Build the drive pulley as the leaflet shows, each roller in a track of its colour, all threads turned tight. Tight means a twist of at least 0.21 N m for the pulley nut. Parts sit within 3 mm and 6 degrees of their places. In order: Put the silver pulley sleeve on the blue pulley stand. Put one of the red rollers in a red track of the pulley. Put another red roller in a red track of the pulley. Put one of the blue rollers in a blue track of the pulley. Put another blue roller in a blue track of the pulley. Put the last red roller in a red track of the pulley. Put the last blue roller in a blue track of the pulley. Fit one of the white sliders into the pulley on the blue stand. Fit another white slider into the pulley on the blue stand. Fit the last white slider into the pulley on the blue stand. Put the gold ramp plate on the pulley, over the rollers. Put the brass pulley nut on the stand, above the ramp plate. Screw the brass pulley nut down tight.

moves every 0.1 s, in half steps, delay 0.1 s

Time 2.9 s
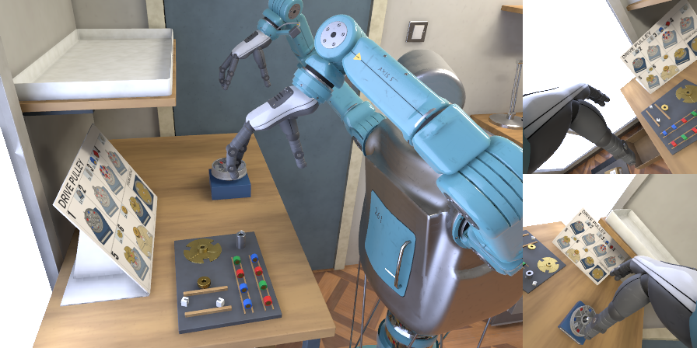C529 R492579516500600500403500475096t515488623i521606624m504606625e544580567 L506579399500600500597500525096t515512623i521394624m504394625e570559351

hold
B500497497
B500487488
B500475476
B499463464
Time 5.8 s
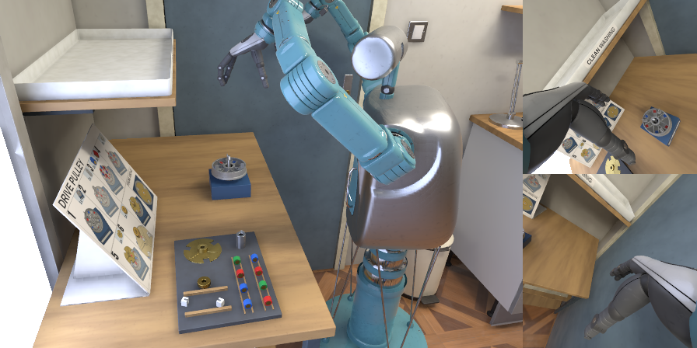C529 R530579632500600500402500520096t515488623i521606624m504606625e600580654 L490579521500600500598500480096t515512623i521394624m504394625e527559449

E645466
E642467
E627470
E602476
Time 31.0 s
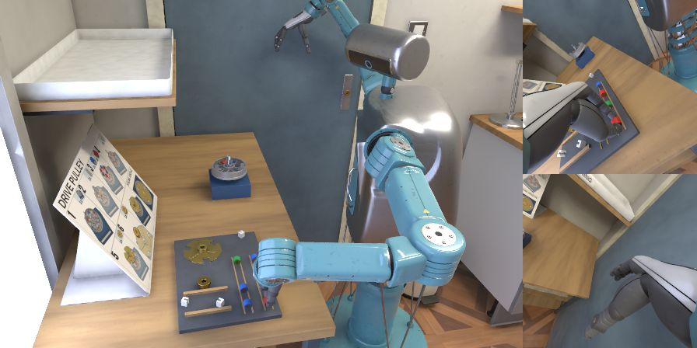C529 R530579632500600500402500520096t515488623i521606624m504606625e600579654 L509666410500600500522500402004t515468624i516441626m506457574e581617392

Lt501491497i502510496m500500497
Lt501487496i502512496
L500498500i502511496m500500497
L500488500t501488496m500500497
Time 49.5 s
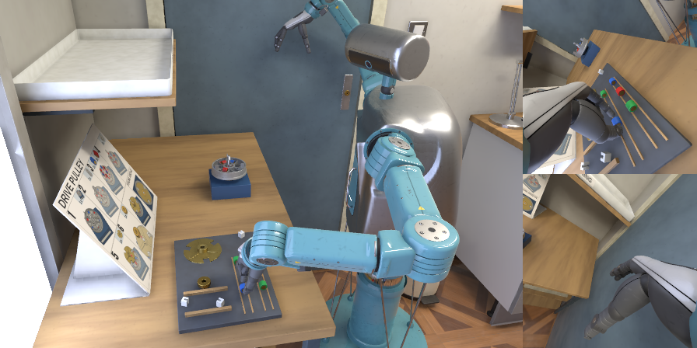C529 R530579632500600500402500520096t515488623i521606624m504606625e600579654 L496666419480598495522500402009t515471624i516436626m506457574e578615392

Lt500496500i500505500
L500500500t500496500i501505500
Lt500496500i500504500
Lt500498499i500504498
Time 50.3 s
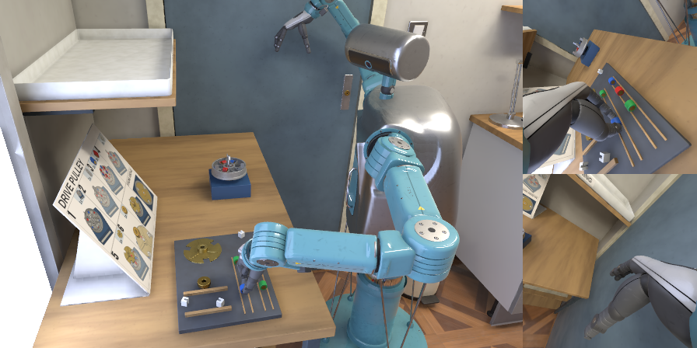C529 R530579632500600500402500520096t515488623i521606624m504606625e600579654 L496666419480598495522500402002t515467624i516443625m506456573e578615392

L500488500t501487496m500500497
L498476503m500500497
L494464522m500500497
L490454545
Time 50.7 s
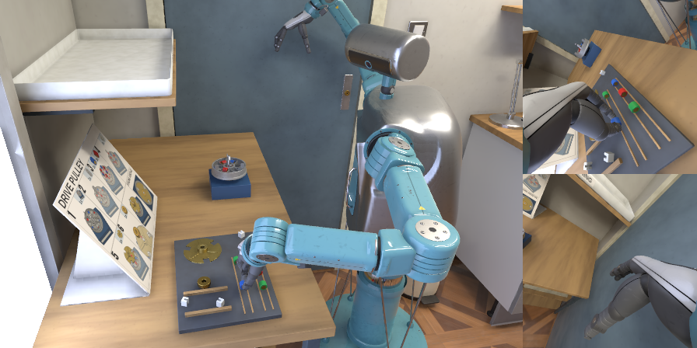C529 R530579632500600500402500520096t515488623i521606624m504606625e600579654 L496663420479598495522500402002t515466624i516442625m506456569e578615392

L484452574499500497500m500500497
L480454597499500495500
L475460609499500495500m500500497
L475464613497500494500
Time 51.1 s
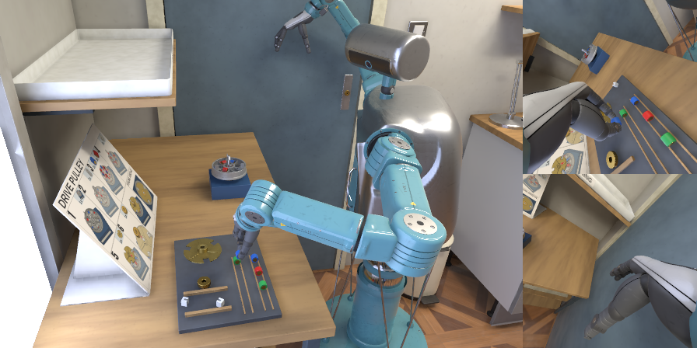C529 R530579632500600500402500520096t515488623i521606624m504606625e600579654 L492653437482598494522498402002t515466624i516442625m506456566e571612392

L474468615497502494500
L474472615496502491500m500499498e406466530
Re495504501 L474474615496500491500e406458542
L474476615496500491500e406454554
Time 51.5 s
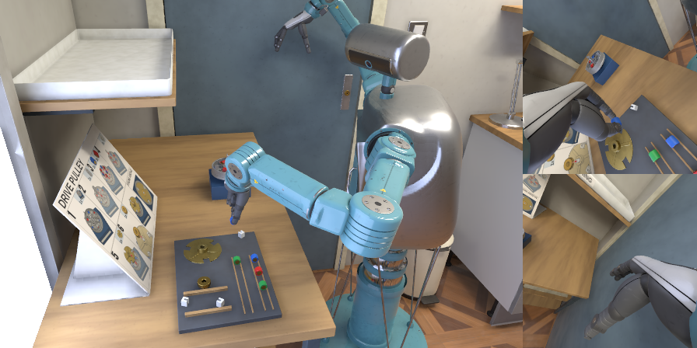C529 R530578632500600500402500520096t515488623i521606624m504606625e600579654 L486646462488599491521494402002t515466624i516442625m506455564e552606397

L474478615496500491500
L473480616496500491500
L473482616496500491500
L473484616496500491500e420464592
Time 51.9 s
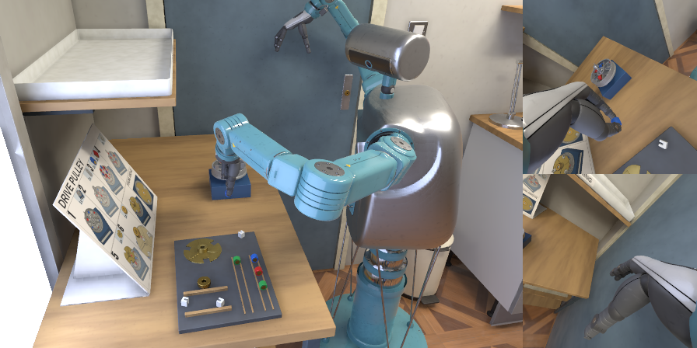C529 R530579632500600500402500520096t515488623i521606624m504606625e600580654 L482642483494599488521489403002t515466624i516442625m506455563e532597410

L475488617495502492500e429468600
L475490617495502492500e437472607
L475496617497500494500e446480612
L473500616498500496500
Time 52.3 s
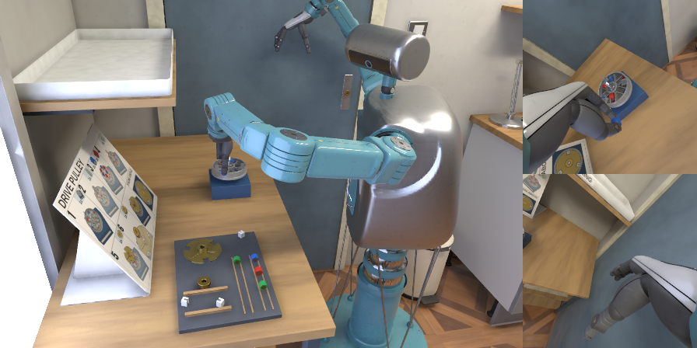C529 R530579632500600500402500520096t515488623i521606624m504606625e600580654 L476639512502599484519483403002t515466624i516442625m506455563e516590432

L476510607
L481518591500500500500
L488526560
L492528533
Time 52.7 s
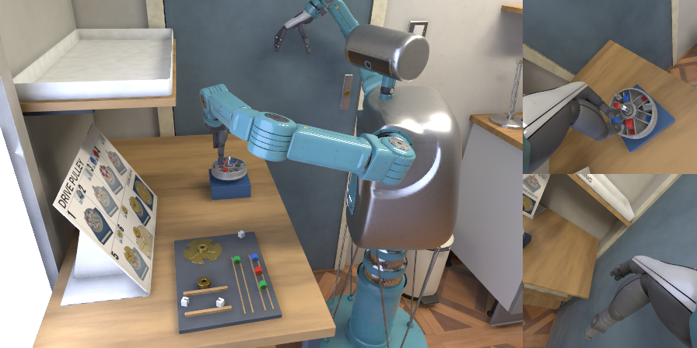C529 R530579632500600500402500520096t515488623i521606624m504606625e599580654 L471642533504598482518482403002t515466624i516442625m506455563e508590455

L496520511
hold
L500502500
hold
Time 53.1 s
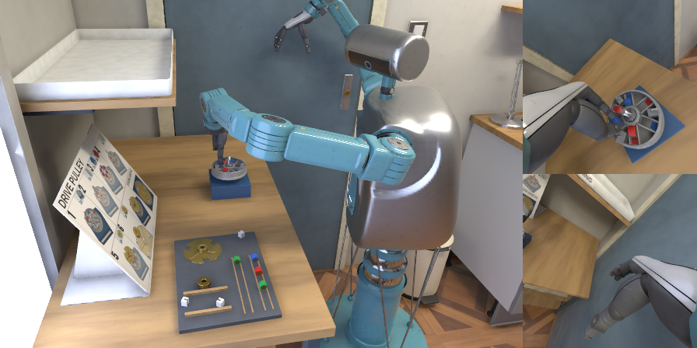C529 R530579632500600500402500520096t515488623i521606624m504606625e599580654 L471645536504598483519482403002t515466624i516442625m506455563e507592459

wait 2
L499504497500496500500
L499508497497494501500
L501510498
L502510501
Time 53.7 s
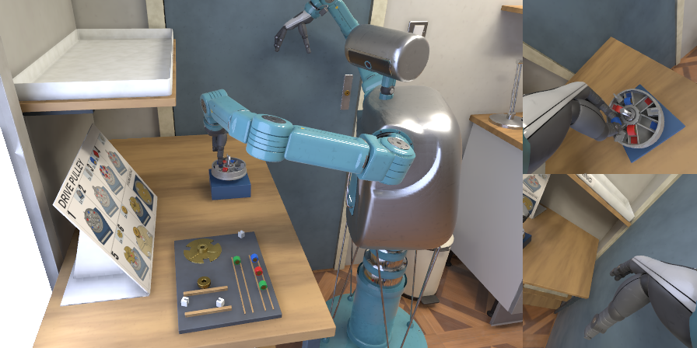C529 R530579632500600500402500520096t515488623i521606624m504606625e599580654 L470646535504598482521482404002t515466624i516442625m506455563e507592459

L499508502
L498504503e500494507
hold
L501502503t502488496
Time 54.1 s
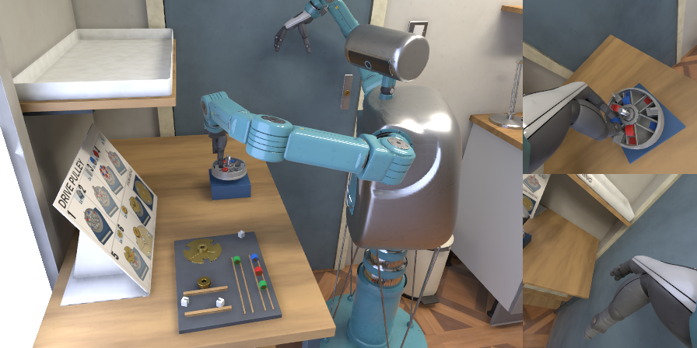C529 R530579632500600500402500520096t515488623i521606624m504606625e600580654 L470648536504598482521481404002t515466624i516442625m506455563e507592459

L500504500
L499504497
hold
hold
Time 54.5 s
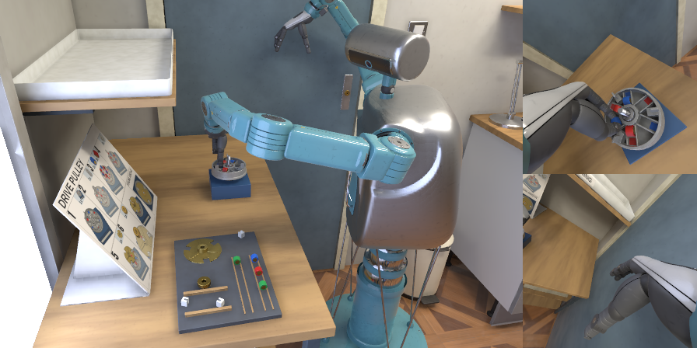C529 R530579632500600500402500520096t515488623i521606624m504606625e600580654 L470648536504598482521481404002t515466624i516442626m506455563e507592459

hold
L500500500499500502500t502491498i502510497
Lt501497499i501503499
Lt500501500i500499500
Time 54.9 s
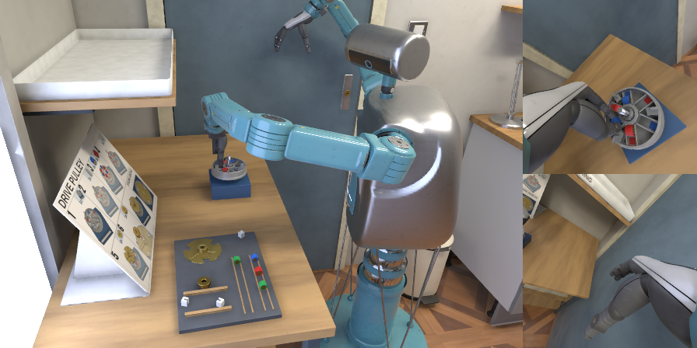C529 R530579632500600500402500520096t515488623i521606624m504606625e600580654 L470648536503598481521481404003t516466624i516442626m506455563e507592459

hold
Lt500502500i499498500
Lt500502500i499498500
L500500500501500498500t500502500
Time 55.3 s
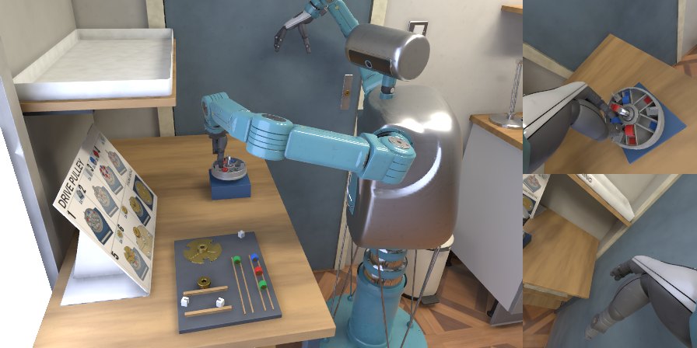C529 R530579632500600500402500520096t515488623i521606624m504606625e600580654 L470648536503598481521481404006t516468624i516440626m506455563e507592459

L500496500i500498500m500500501
L500488500t499500500m500501505
L501476498m500501504
L506464482m500501507
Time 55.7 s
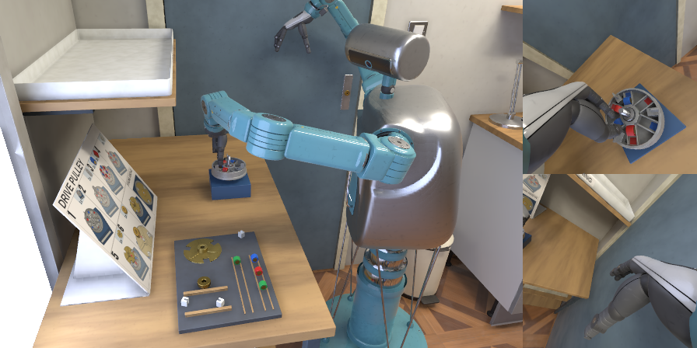C529 R530579632500600500402500520096t515488623i521606624m504606625e600580654 L470647536504598482521481404008t515469624i516438626m506456566e507592459

L513456459t500502500i499498499m500500504
L523464425502500501500m500499504
Re500500500 L533478401502500504500i500498500m500500502e531488395
L536492389502500504500m500500502e543496384
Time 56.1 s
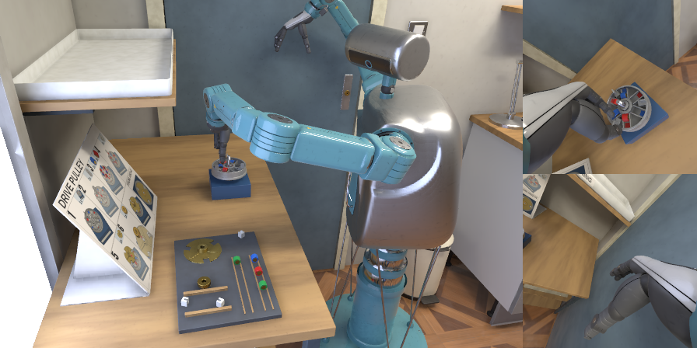C529 R530579632500600500402500520096t515488623i521606624m504606625e600580654 L474639524502598482521482404010t515471624i515436625m507456571e510588450

L538504385503500506500m500500502e554508381
L538512385505502508500m500500502e562522383
L538514385507502509500e573530388
L538516385506502510500
